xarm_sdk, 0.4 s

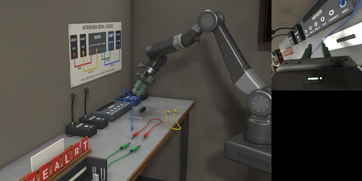R 677 192 937, 18 57 -80, 10 -82 -56, 35. Base. Camera -569 1371 1342, 71 -67 -22, -68 -73 0
arm.set_servo_cartesian([676.5, 192.1, 936.9, -145.1, -11.7, -1.1])
arm.set_gripper_position(268)
base.move(0.0, 0.0, 0.0)

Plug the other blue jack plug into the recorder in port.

arm.set_servo_cartesian([638.4, 238.2, 938.0, -145.1, 11.1, -9.7])
base.move(-0.2, 0.1, 0.0)
